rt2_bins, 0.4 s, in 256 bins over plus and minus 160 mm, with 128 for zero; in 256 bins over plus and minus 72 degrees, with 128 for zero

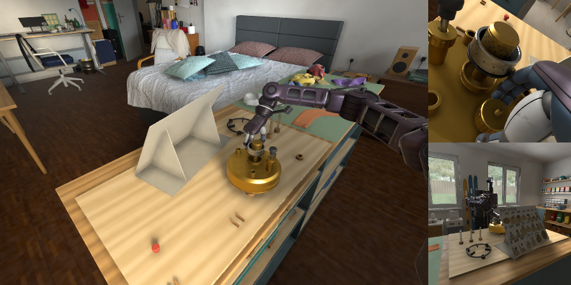R 423 -436 115, -13 11 -98, 65 76 0, 40, tips 13 13 105, 20 65 105, 6 66 105, -8 34 55, -18 33 50. Base. Camera 418 204 573, 20 -79 -58, -97 -24 -1

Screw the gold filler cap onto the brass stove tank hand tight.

0 128 128 128 128 128 128 160 128 132 128 128 125 128 128 124 128 128 128 128 128 128 128 128 128 128
